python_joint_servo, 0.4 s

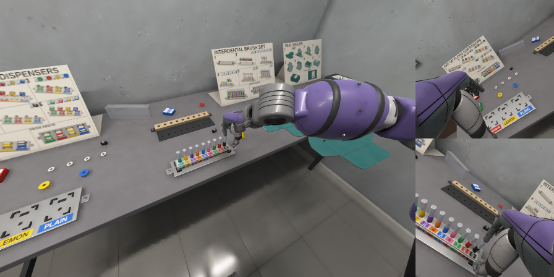R joints 92 78 -65 135 49 -69 61, 465 -254 99, 4 1 -100, 100 0 4, 25, tips 15 19 124, 15 75 125, 6 43 74, -10 40 66. L joints 122 93 -46 125 96 -94 33, 377 360 322, 0 0 -100, -100 0 0, 96, tips 15 12 123, 21 -106 124, 4 -106 125, -13 -107 122. Torso joints 339. Base. Head -25 45. Camera 183 -34 442, 64 -31 -70, -43 -90 0
right.servo_j([1.613, 1.361, -1.139, 2.350, 0.850, -1.205, 1.073])
right.gripper.move(0.025)
right.move_thumb(0.015, 0.019, 0.124)
right.move_index(0.015, 0.075, 0.125)
right.move_middle(0.006, 0.043, 0.074)
right.move_ring(-0.010, 0.040, 0.066)
left.servo_j([2.133, 1.627, -0.801, 2.185, 1.668, -1.649, 0.576])
left.gripper.move(0.096)
left.move_thumb(0.015, 0.012, 0.123)
left.move_index(0.021, -0.106, 0.124)
left.move_middle(0.004, -0.106, 0.125)
left.move_ring(-0.013, -0.107, 0.122)
torso.move(0.339)
base.move(0.000, 0.000, 0.000)
head.move(-0.445, 0.778)

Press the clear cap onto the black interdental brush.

right.servo_j([1.655, 1.278, -1.114, 2.346, 0.907, -1.336, 1.083])
right.move_index(0.014, 0.076, 0.126)
right.move_middle(0.006, 0.044, 0.074)
right.move_ring(-0.010, 0.040, 0.065)
left.servo_j([2.134, 1.627, -0.800, 2.183, 1.669, -1.650, 0.574])
head.move(-0.443, 0.777)
